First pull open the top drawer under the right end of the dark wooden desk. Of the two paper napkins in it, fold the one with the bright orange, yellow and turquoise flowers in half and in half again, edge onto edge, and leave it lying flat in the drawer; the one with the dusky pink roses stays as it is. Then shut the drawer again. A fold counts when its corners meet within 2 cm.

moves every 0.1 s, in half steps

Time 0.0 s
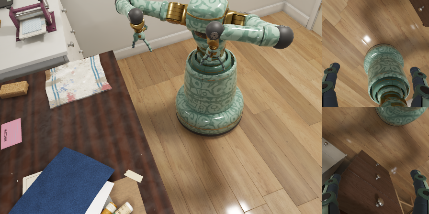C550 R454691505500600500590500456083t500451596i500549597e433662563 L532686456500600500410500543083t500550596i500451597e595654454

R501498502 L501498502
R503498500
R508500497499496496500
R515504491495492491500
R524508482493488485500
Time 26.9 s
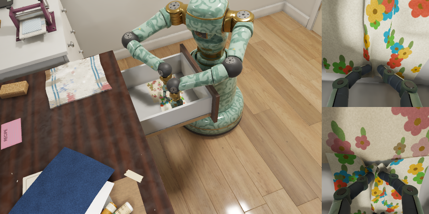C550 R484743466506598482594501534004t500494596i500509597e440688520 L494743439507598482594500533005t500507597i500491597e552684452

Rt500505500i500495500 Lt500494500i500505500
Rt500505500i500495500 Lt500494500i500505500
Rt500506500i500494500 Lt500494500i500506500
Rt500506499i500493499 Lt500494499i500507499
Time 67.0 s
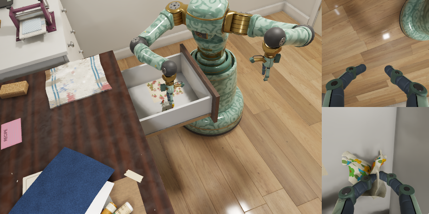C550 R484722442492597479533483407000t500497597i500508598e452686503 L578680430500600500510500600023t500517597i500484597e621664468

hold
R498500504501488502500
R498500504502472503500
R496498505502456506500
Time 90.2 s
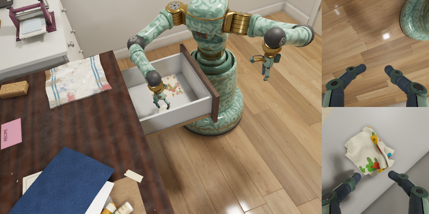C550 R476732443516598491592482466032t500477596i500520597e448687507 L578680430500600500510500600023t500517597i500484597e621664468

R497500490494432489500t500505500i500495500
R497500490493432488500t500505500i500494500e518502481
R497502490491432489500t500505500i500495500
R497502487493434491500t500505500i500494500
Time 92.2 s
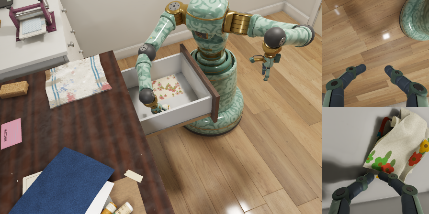C550 R475743438533594507577469556004t500494595i500508597e461692498 L578680430500600500510500600023t500517597i500484597e621664468

Rt500497501
Rt500494501i500502500
R504498505502502499500
R505498506502504496500t500490502i500505500
R505496506499506498500t500489502i500504500
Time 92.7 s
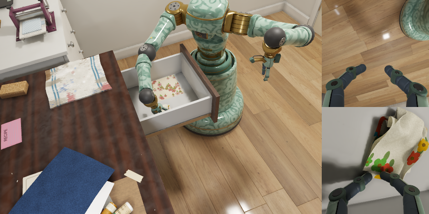C550 R475742438534594507578468554010t500490595i500512597e461693498 L578680430500600500510500600023t500517597i500484597e621664468

R506498508497506502500t500486502i500506500
R506498508496506505500t500487501
R508500507498508507500t500488501
R504500505498506504500
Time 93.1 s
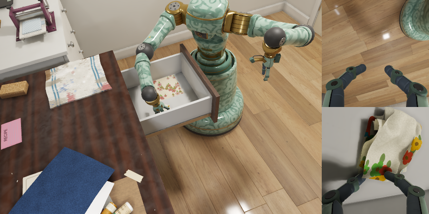C550 R477742439530595503582472551023t500483595i500516597e458693500 L578680430500600500510500600023t500517597i500484597e621664468

Rt500491502
Rt500499501i500495499
Rt500506499i500488496
Rt500510498i500483494
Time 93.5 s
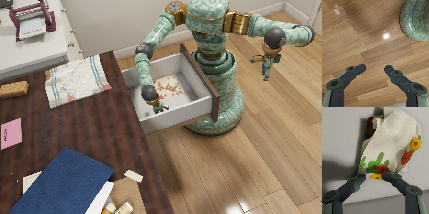C550 R477742439530595503582472551013t500485595i500509595e457693500 L578680430500600500510500600023t500517597i500484597e621664468

Rt500510498
Rt500496502i500510503
hold
hold
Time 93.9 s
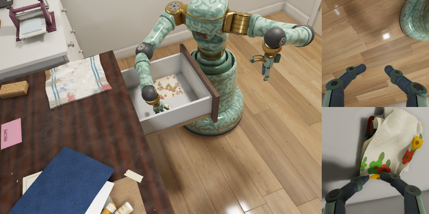C550 R477742439531595503582472551015t500487595i500513596e457693500 L578680430500600500510500600023t500517597i500484597e621664468

hold
Rt500496501
Rt500495501
hold
R502500503498502501500t500491501i500503500
R505500506498504504500t500490501
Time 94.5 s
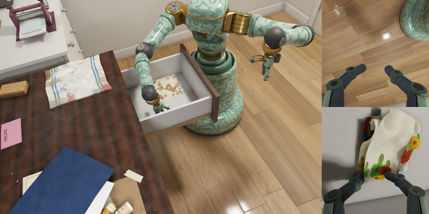C550 R477742439530595502582473550021t500484596i500517597e457693500 L578680430500600500510500600023t500517597i500484597e621664468

R509500508496506505500t500487501i500506500e494494505
R508500507495506506500t500488501
R504502505496504505500t500489501
R501502504t500491501
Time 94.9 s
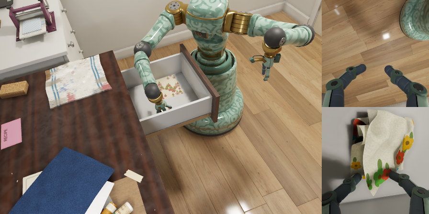C550 R478742439527596499585477548033t500478596i500522597e455692502 L578680430500600500510500600023t500517597i500484597e621664468

Rt500491501
hold
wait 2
Rt500493501
Rt500499501i500496500
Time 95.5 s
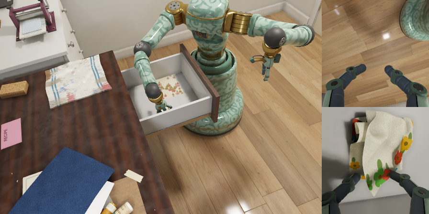C550 R479742439526597499585478548035t500476596i500522596e455692502 L578680430500600500510500600023t500517597i500484597e621664468

Rt500506499i500490498
Rt500511498i500483496
Ri500487497
Ri500494499
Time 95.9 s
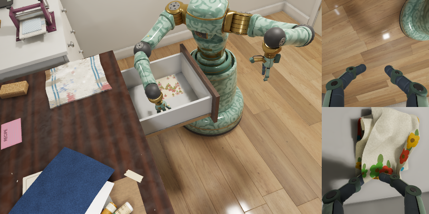C550 R478742439526597499585478548011t500486594i500508594e455692502 L578680430500600500510500600023t500517597i500484597e621664468

Rt500502501i500500501
hold
R500494503t500500501i500503502
R500480503
R500464503498502504500
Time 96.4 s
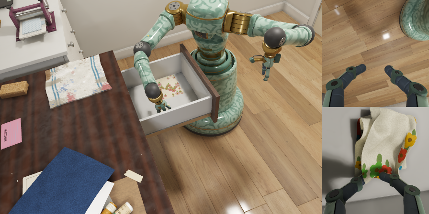C550 R478741440526597499585478548012t500487595i500510596e455691502 L578680430500600500510500600023t500517597i500484597e621664468

R499460508494506512500t500494501i500509501
R498466514489510521500t500490501i500512501
R498476517487510525500
R499482516486510524500
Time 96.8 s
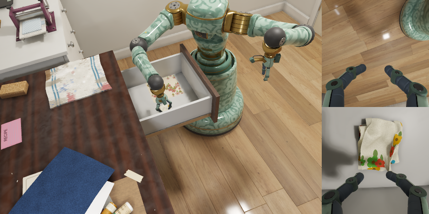C550 R478734441512599491590493544030t500479596i500520597e451687505 L578680430500600500510500600023t500517597i500484597e621664468

R500490510491508515500
hold
hold
R496500524500504500500t500501500i500499500
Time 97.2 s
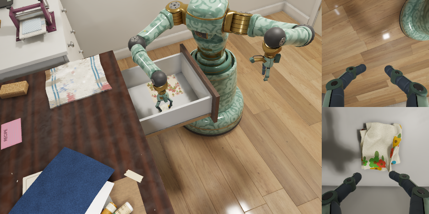C550 R478733442506599487591500541034t500477596i500522597e449686506 L578680430500600500510500600023t500517597i500484597e621664468

R491500547500508500500t500505499i500492498
R487500555500512500500t500505500i500495500
R489500551500512500500t500503500i500498500
R493500533t500504499i500495499
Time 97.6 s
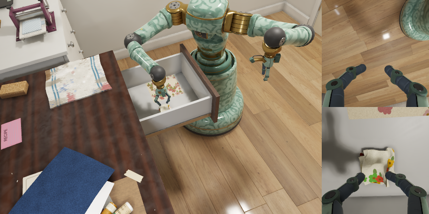C550 R476733452504599487594500534025t500482596i500517596e443686513 L578680430500600500510500600023t500517597i500484597e621664468

R498500514t500500501i500500501
Rt500504499i500494499
Rt500499501i500501501
R501496502500502500500t500501500i500499500
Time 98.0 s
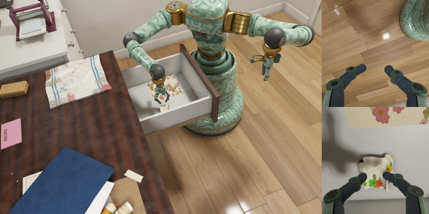C550 R475733454504599487594500533019t500484596i500514596e442686515 L578680430500600500510500600023t500517597i500484597e621664468

R506486501500512500500i500502501e503488490
R511476501503526500500i500499500
R518464501504540499500t500505499i500492498
R523454500505550496500t500502500i500498500
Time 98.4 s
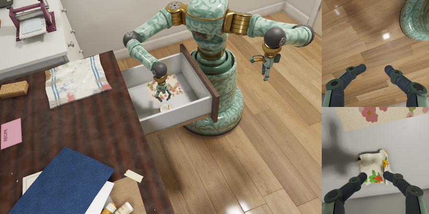C550 R478729454502599488599500516017t500485596i500513596e443683513 L578680430500600500510500600023t500517597i500484597e621664468

R524450502505554496500t500504499i500495498
R525448503506556498500t500500501i500501501
R525448503506558498500t500504499i500495499
R526448500504558499500t500501500i500501501
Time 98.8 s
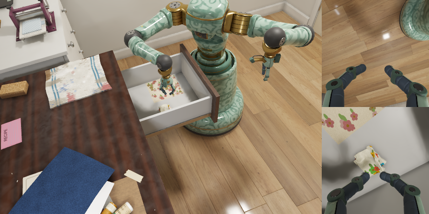C550 R483718454500600491597498475011t500488596i500510596e446679509 L578680430500600500510500600023t500517597i500484597e621664468

R527448502504558499500t500504499i500495499
R528448503505556496500t500501501i500501501e518470481
R531452504505554496500t500502500i500496499
R536452505506554498500t500501501i500500501
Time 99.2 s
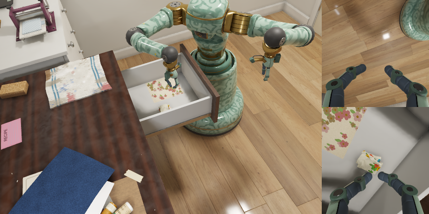C550 R489707454499600495578498438006t500491596i500508596e450673504 L578680430500600500510500600023t500517597i500484597e621664468

R546454510506552498500t500503499i500495498
R557456514503548498500t500501500i500501500
R573464522502540499500t500504498i500495498
R591470528502530499500t500503501i500498502
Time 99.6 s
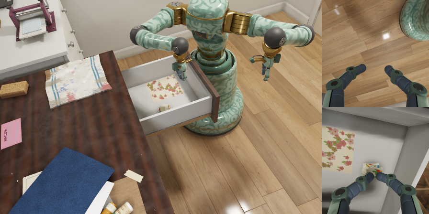C550 R502699457499600499552500415001t500493595i500506595e456668499 L578680430500600500510500600023t500517597i500484597e621664468

R600482534502518499500t500503501
R599492537t500503501i500498501
R599500537t500503499i500496498e561488468
R593510534t500507496i500489494
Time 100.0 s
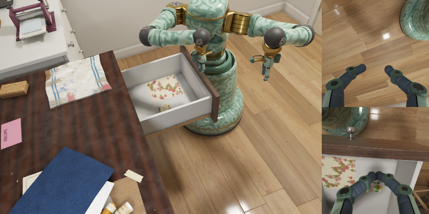C550 R523697464499600500546500411000t500496597i500504597e468665492 L578680430500600500510500600023t500517597i500484597e621664468

R565534525t500506497i500490496
R531556514t500505498i500493497
R506564505t500504498
R494560502
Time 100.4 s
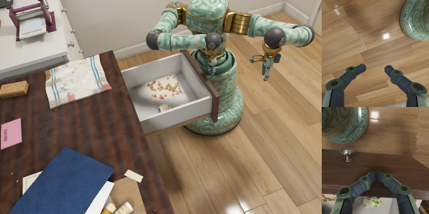C550 R532707467499600500546500411000t500496596i500503597e474670489 L578680430500600500510500600023t500517597i500484597e621664468

R493538501t500504498
Ri500494497
R498500501
hold
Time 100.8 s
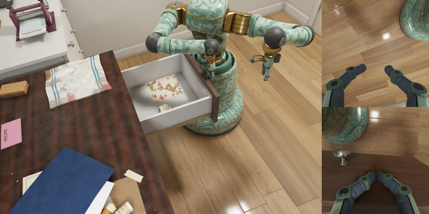C550 R531712467499600500546500411000t500496596i500503597e473673489 L578680430500600500510500600023t500517597i500484597e621664468

R496498501
R482500496t500503498
R464500490
R451500485500500503500
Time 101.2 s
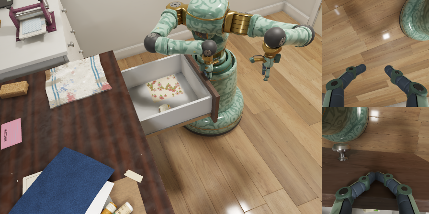C550 R528712466500600500546500411000t500496596i500503597e470673490 L578680430500600500510500600023t500517597i500484597e621664468

R437498481496500508500i500495497
R420498476491500515500
R409500472487500523500
R403502469487498528500e469478522 L500498503
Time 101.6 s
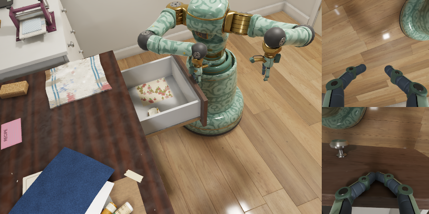C550 R513712460489599494545500411000t500496596i500504596e463672494 L578680430500600500510500600023t500517597i500484597e621664468

R404504471487498528500i500495498
R407506471485500529500t500505498i500492497
R412510472483500534500t500509496i500486493
R420514476481500535500t500510495i500484491
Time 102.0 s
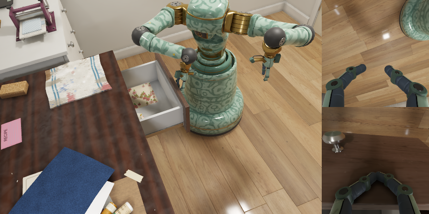C550 R496714454471595485546500411000t500497595i500504596e457669498 L578680430500600500510500600023t500517597i500484597e621664468

R427516478483500534500
R433518479483500534500
R434518480483500534500i500483491
R434520480483500534500t500505498i500488494
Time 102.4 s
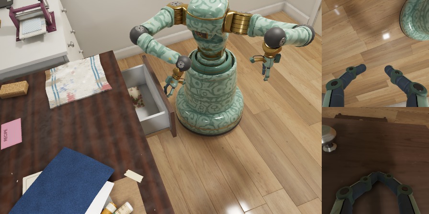C550 R480717449448581474546500411000t500498595i500504597e455669500 L578680430500600500510500600023t500517597i500484597e621664468

R434520480482500532500t500507496i500485491
R428520480482500532500t500509495i500483490
R423518476483498534500t500506498i500487494e495508504
R416516474483498531500t500507497i500486493e494508505
